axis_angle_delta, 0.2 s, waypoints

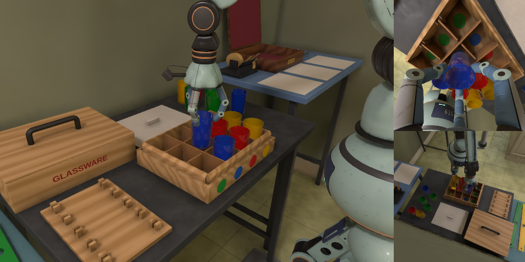R 404 112 147, 0 0 -100, 3 -100 0, 51, tips 0 -33 146, 29 17 146, -30 17 146. Base. Camera 91 768 482, 40 -79 -46, -89 -46 3

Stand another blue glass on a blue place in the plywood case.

position: 0.0 -0.1 -4.4; rotation: 0.33 -0.88 -0.34 0.1; gripper: 3.6; thumb: 0.0 1.7 -0.6; index: -2.1 -1.3 -0.9; middle: 2.1 -1.4 -0.9
base: 0.0 0.0 0.0
